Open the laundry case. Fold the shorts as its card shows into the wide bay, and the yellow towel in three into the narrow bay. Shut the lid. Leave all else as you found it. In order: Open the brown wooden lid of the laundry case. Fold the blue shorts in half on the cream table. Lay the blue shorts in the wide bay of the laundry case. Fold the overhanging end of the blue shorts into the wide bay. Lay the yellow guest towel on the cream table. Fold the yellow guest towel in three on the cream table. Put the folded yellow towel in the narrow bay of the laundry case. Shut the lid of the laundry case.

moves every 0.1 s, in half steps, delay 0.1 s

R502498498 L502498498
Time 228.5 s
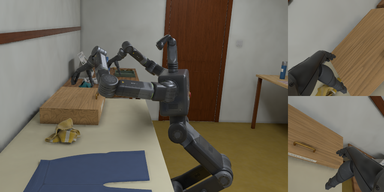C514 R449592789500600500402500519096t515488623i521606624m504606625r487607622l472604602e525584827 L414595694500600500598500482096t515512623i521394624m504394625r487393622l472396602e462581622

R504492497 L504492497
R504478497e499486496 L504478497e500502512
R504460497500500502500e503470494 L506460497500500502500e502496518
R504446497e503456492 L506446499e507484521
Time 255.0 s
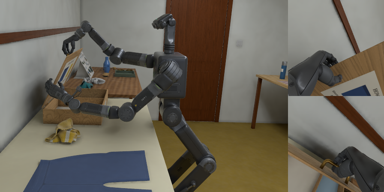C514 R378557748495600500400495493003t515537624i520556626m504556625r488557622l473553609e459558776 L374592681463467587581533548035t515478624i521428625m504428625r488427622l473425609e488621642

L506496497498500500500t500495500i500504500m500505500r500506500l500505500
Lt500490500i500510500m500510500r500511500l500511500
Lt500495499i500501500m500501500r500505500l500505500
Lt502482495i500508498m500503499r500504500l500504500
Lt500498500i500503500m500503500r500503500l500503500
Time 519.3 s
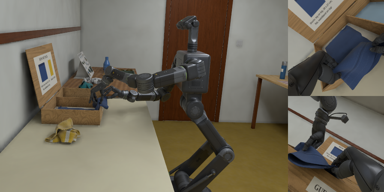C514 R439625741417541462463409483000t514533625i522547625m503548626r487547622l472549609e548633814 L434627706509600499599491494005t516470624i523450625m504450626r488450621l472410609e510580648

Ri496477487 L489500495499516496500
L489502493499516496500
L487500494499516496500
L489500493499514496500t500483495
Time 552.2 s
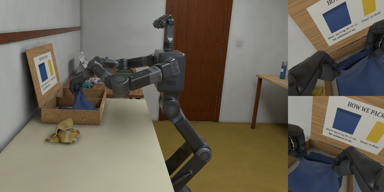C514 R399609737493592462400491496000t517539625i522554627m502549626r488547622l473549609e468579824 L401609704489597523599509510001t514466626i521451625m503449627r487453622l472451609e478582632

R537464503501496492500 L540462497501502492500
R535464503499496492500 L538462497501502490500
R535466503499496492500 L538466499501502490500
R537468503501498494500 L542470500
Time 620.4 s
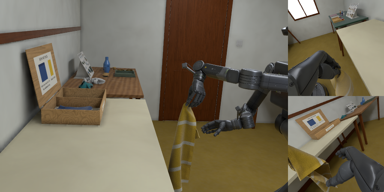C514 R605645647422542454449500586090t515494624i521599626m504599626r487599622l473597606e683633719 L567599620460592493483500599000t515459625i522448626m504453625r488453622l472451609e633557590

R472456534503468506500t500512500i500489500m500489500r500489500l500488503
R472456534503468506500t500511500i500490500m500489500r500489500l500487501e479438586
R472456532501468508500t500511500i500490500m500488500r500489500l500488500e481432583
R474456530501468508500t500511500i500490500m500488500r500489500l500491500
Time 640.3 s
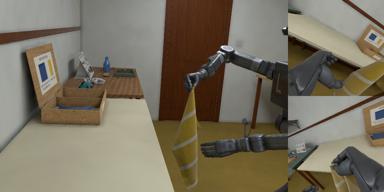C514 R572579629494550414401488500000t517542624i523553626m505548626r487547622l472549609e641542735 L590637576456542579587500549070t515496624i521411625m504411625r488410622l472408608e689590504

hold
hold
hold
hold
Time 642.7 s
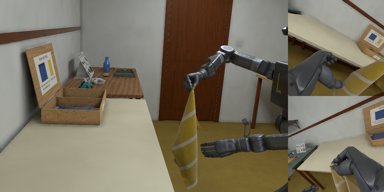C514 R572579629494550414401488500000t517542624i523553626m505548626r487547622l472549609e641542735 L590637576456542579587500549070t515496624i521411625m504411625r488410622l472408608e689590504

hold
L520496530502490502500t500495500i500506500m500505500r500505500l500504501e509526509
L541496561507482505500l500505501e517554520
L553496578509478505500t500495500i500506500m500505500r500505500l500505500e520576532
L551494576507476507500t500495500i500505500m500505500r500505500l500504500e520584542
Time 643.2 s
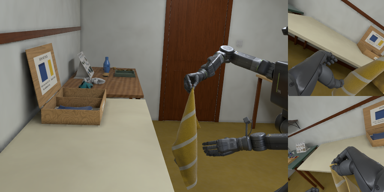C514 R572579629494550414401488500000t517542624i523553626m505548626r487547622l472549609e641542735 L595637583449539577583501555061t515492624i521416625m504415625r488414622l473413609e692599508

L549496576507476505500i500504500m500505500r500505500l500504500e524594555
L545496577509476507500t500501500i500500501m500501500l500503500e530602571
L535496576509476507500t501491499i500505500m500502500e534608590
L521494578507474507500t500498500i500501500e531606611
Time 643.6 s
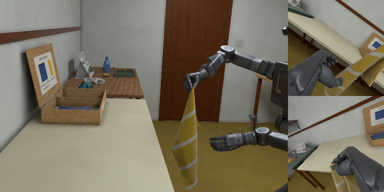C514 R572579629494550414401488500000t517542624i523553626m505548626r487547622l472549609e641542735 L604636598435533568572500569055t515489624i521419626m504419625r488419622l473418609e698619522

L503492580507474509500t500493500i500504500m500503500e513594623
L489492582507472509500t500502500i500499500m500501500e491574628
L481494581505472509500i500499500e479556628
L479492584505472509500e475542630
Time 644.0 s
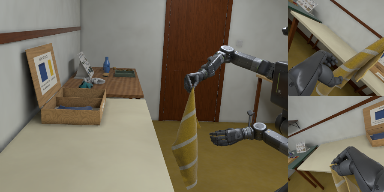C514 R572579629494550414401488500000t517542624i523553626m505548626r487547622l472549609e641542735 L603634614421525556557500582047t515484624i521422626m504421625r488420622l473418609e697635548

L479494582507472509500e475530630
L480492577507476509500
L489492550505484507500
hold
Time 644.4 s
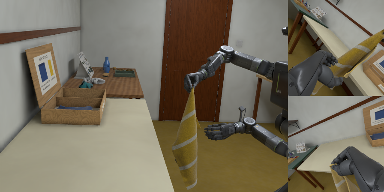C514 R572579630494550414401488500000t517542624i523553626m505548626r487547622l472549609e641542735 L598633630410518541541500591050t515486624i521421625m504421625r488420622l473418609e693640571

L502498498500500500500
hold
hold
hold
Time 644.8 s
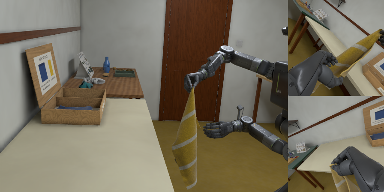C514 R572579629494550414401488500000t517542624i523553626m505548626r487547622l472549609e641542734 L598633631410517540540500591050t515486624i521421625m504421625r488420622l473418609e693640571

hold
hold
hold
L501500494
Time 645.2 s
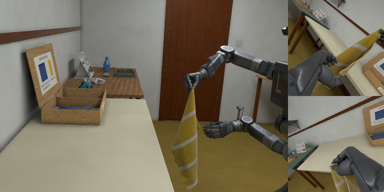C514 R572579630494550414401488500000t517542624i523553626m505548626r487547622l472549609e641542735 L598633631410517540541500591050t515486624i521421625m504421625r488420622l473418609e693640571

hold
hold
hold
hold
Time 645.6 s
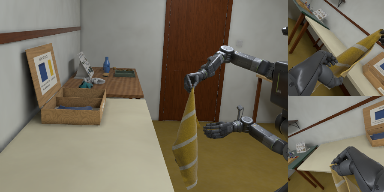C514 R572579630494550414401488500000t517542624i523553626m505548626r487547622l472549609e641542735 L598633630410517540541500591050t515486624i521421625m504421625r488420622l473418609e693640571

hold
hold
hold
hold
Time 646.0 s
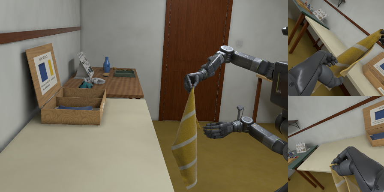C514 R572579630494550414401488500000t517542624i523553626m505548626r487547622l472549609e641542735 L598633630410517540541500591050t515486624i521421625m504421625r488420622l473418609e693640571

hold
hold
hold
hold
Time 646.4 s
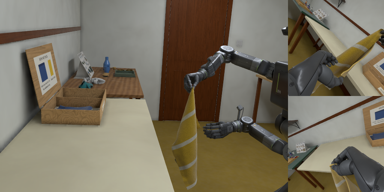C514 R572579630494550414401488500000t517542624i523553626m505548626r487547622l472549609e641542735 L598633630410517540541500591050t515486624i521421625m504421625r488420622l473418609e693640571

hold
hold
hold
hold
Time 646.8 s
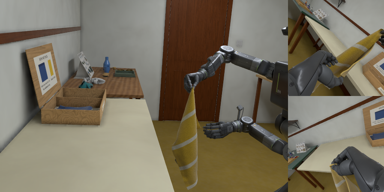C514 R572579630494550414401488500000t517542624i523553626m505548626r487547622l472549609e641542735 L598633630410517540541500591050t515486624i521421625m504421625r488420622l473418609e693640571

hold
L490498503t500497500i500503500m500502500r500503500l500503500
L479498507t500496500i500502500m500501500r500505500l500505500
L471498510t501482498i499509499m500504500
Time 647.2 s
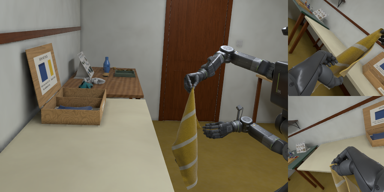C514 R572579630494550414401488500000t517542624i523553626m505548626r487547622l472549609e641542735 L595633631410517540541500591046t515484624i521423625m504422625r488422622l473421609e691639572

L471500510t500497500i500503500
L471500510t501488498i500508499m500505499
L473498510t499506501i500498500m500501500
L473498510
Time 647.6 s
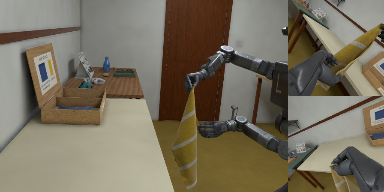C514 R572579630494550414401488500000t517542624i523553626m505548626r487547622l472549609e641542735 L589633634410517540541500591030t516473623i521429625m504426624r488424622l473423609e687638576

L475498509e476490513
L484498504
hold
hold
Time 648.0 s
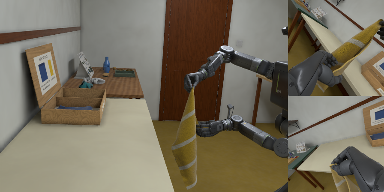C514 R572579630494550414401488500000t517542624i523553626m505548626r487547622l472549609e641542735 L585633635410517540541500591039t515480624i521426625m504426625r488424622l473423609e684637577

L504498497
hold
hold
Lt500498500i500501500m500502500r500502500l500502500
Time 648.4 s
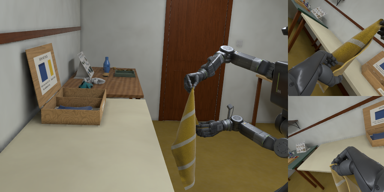C514 R572579630494550414401488500000t517542624i523553626m505548626r487547622l472549609e641542735 L585633635410517540541500591040t515480624i521426625m504426625r488424622l473423609e684637577

Lt500495500i500504500m500504500r500505500l500505500
Lm500504500l500505500
Lt500496500i500504500m500504500r500505500l500505500
Lt500496500i500504500m500504500r500505500l500505500
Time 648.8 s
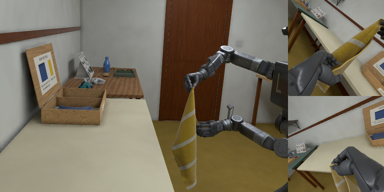C514 R572579630494550414401488500000t517542624i523553626m505548626r487547622l472549609e641542735 L585633635410517540541500591031t515476624i521430625m504430625r488430622l472428609e684637577

Lm500504500r500505500l500505500
Lt500496500i500504500m500504500r500505500l500505500
Lt500496500i500504500m500504500r500505500l500505500
Lt500496500m500504500r500505500l500505500
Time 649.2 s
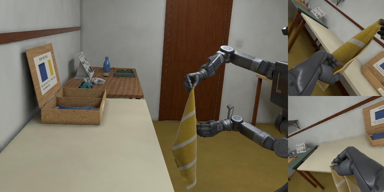C514 R572579630494550414401488500000t517542624i523553626m505548626r487547622l472549609e641542735 L585634635410517540541500591022t515471624i521434625m504435625r488436622l472434609e684637577

Lt500496500i500504500m500504500r500505500l500505500
Lt500496500i500504500m500504500r500505500l500505500
Lt500496500i500504500m500504500r500505500l500505500
Lt500496500i500504500m500504500r500505500l500505500
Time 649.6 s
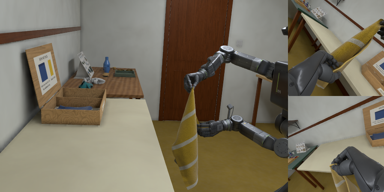C514 R572579630494550414401488500000t517542624i523553626m505548626r487547622l472549609e641542735 L585633635410517540541500591012t515466624i521439625m504440625r488442622l472441609e684637577

Lt500496500i500504500m500504500r500505500l500505500
Lt500496500i500504500m500504500r500505500l500505500
Lt500496500i500504500m500504500
Lt500495500i500504500m500505500r500505500l501505500
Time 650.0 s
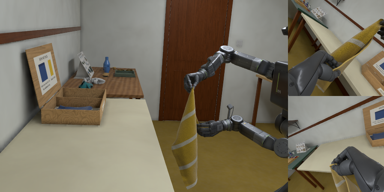C514 R572579630494550414401488500000t517542624i523553626m505548626r487547622l472549609e641542735 L585633635410517540541500591003t515462624i521444625m504445625r488448622l472447609e684637577

Lt500495500i500505500m500505500r500505500l501504500
Lt500493500i500506500m500505500
Lt500496499i500507499m500506499
Lt500497499i500509498m500507499
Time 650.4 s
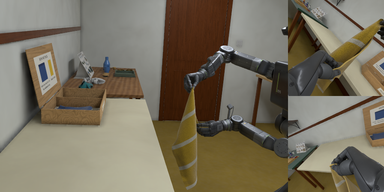C514 R572579630494550414401488500000t517542624i523553626m505548626r487547622l472549609e641542735 L585633635410517540541500591001t515463626i521445627m504447627r488453622l473451609e684637577

Lt501483495i499510497m500506497
Lt503466486i498517493m500509495
Lt505452475i497524488m501512492
Lt507451472i499527486m501514491
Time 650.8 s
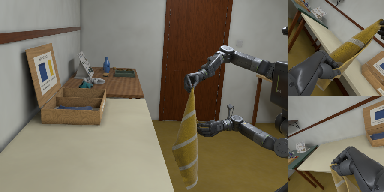C514 R572579630494550414401488500000t517542624i523553626m505548626r487547622l472549609e641542735 L585633635410517540541500591000t514462626i518446626m504448627r488453622l473451609e684637577

hold
hold
Li497528486
Lm497515492
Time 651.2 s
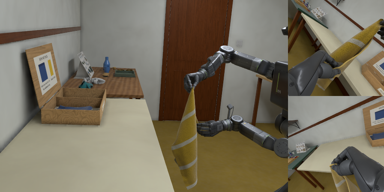C514 R572579630494550414401488500000t517542624i523553626m505548626r487547622l472549609e641542735 L585633635410517540541500591000t516460626i522445627m508447627r488453622l473451609e684637577

hold
hold
hold
hold
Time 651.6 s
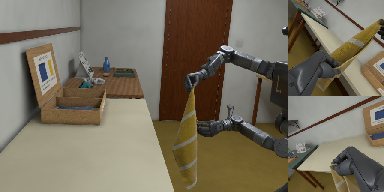C514 R572579630494550414401488500000t517542624i523553626m505548626r487547622l472549609e641542735 L585633635410517540541500591000t516460626i521445627m505447627r488453622l473451609e684637577

hold
hold
hold
hold
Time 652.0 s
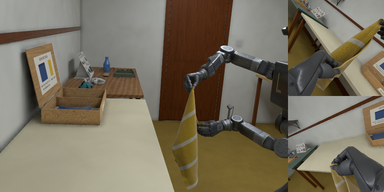C514 R572579630494550414401488500000t517542624i523553626m505548626r487547622l472549609e641542735 L585633635410517540541500591000t516460626i521445627m505447627r488453622l473451609e684637577

hold
hold
hold
hold
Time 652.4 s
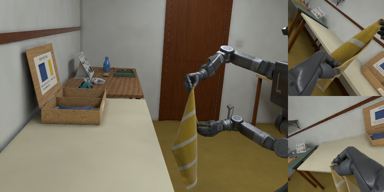C514 R572579630494550414401488500000t517542624i523553626m505548626r487547622l472549609e641542735 L585633635410517540541500591000t516460626i521445627m505447627r488453622l473451609e684637577

hold
hold
hold
hold
hold
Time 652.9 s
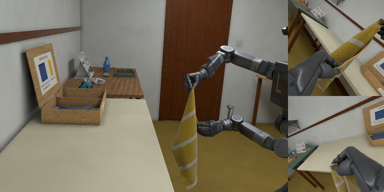C514 R572579630494550414401488500000t517542624i523553626m505548626r487547622l472549609e641542735 L585633635410517540541500591000t516460626i521445627m505447627r488453622l473451609e684637577

hold
hold
hold
hold
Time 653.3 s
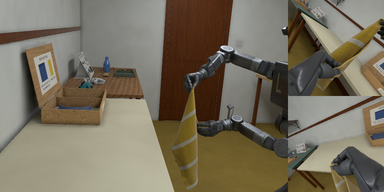C514 R572579630494550414401488500000t517542624i523553626m505548626r487547622l472549609e641542735 L585633635410517540541500591000t516460626i521445627m505447627r488453622l473451609e684637577

hold
hold
hold
hold
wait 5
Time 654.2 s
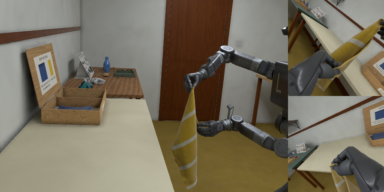C514 R572579630494550414401488500000t517542624i523553626m505548626r487547622l472549609e641542735 L585633635410517540541500591000t516460626i521445627m505447627r488453622l473451609e684637577

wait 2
Lt505456474i497527487m500514492r499499500l499500500
Lt503473487i499514494m499503496r499491501l498493501
Lt500503497i500493499m500489498r499479501l498481501
Lt499521499i499483499m501478500r499476500l500475500
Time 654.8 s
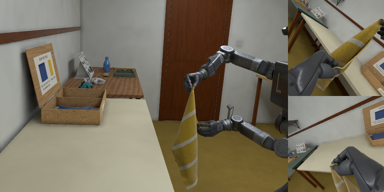C514 R572579630494550414401488500000t517542624i523553626m505548626r487547622l472549609e641542735 L585633635410517540541500591000t516459625i522444627m503445625r487444623l471443610e684637577

Lt499524499i499481499m501480500r501484499
Li499484499m501487500r501490499
Lt500507500i500494499l501496499
Lm500499500
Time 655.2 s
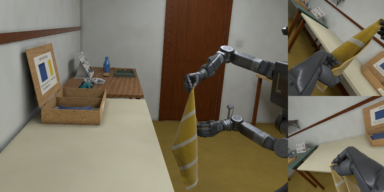C514 R572579630494550414401488500000t517542624i523553626m505548626r487547622l472549609e641542735 L585633635410517540541500591042t515482624i521425625m504425625r488426622l472424609e684637577

Li500501500
hold
hold
hold
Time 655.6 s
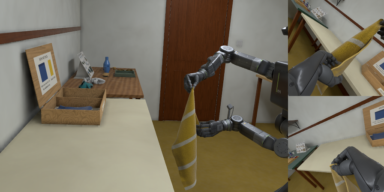C514 R572579630494550414401488500000t517542624i523553626m505548626r487547622l472549609e641542735 L585633635410517540541500591041t515481624i521425625m504425625r488425622l472423609e684637577

hold
hold
hold
L508498497t500501500i500499500m500499500r500499500l500499500
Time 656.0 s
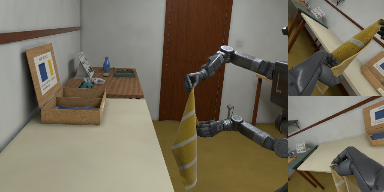C514 R572579630494550414401488500000t517542624i523553626m505548626r487547622l472549609e641542735 L585633635410517540541500591041t515481624i521426625m504425625r488425622l472423609e684637577

L528494486t500506500i500493500m500493500r500493500l501495500
L553490475t500509500i500490500m500490500r500490500l501492500
L564488465t500508500r500492500
L559490460500504500500e539508448
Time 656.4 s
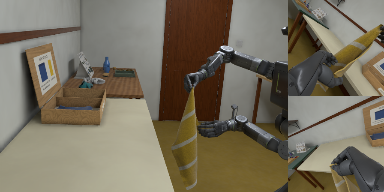C514 R572579630494550414401488500000t517542624i523553626m505548626r487547622l472549609e641542735 L594632631410518540541500591057t515489624i521417625m504417625r487416622l473416609e691639572

L545496447498512498500l499497500e532500423
L532504435497518496500e529492401
L525508428497522496500e528482391
L527508428497524496500e529470387
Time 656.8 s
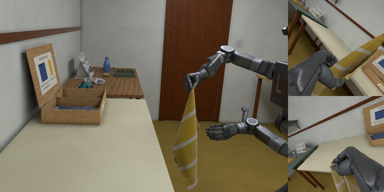C514 R572579630494550414401488500000t517542624i523553626m505548626r487547622l472549609e641542735 L602633619416520550551500586060t515491624i521416625m504416625r487415622l472413609e697638554

L527508428497524494500e529460387
L525508428497522494500e539458400
L525508428497522494500e555458412
L523506434497522496500e559460429
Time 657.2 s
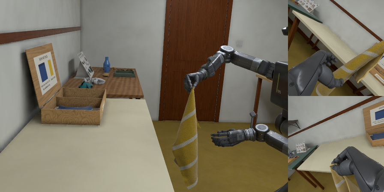C514 R572579629494550414401488500000t517542624i523553626m505548626r487547622l472549609e641542735 L607635605426525562564500577060t515491624i521416625m504416625r487415622l472413609e706629533

L516504457e540474456
L508502483e516490484
L502498500500500500500e502500500
hold
